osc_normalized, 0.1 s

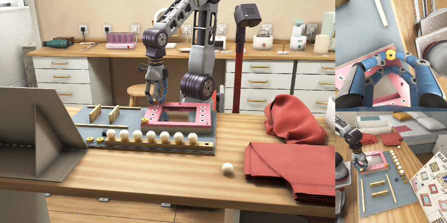R 552 -153 868, 0 0 -100, -94 33 0, 18, tips 18 -17 147, 18 17 146, -18 7 143, -18 -5 142. Base. Camera 1786 86 1314, -92 -15 -37, -15 99 -2

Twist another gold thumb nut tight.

[0.000, 0.000, 0.000, 0.000, 0.000, 0.040, 0.94, 0.000, -0.043, 0.012, 0.000, 0.063, 0.019, 0.000, 0.025, 0.006, 0.000, -0.019, 0.006, 0.000, 0.000, 0.000]
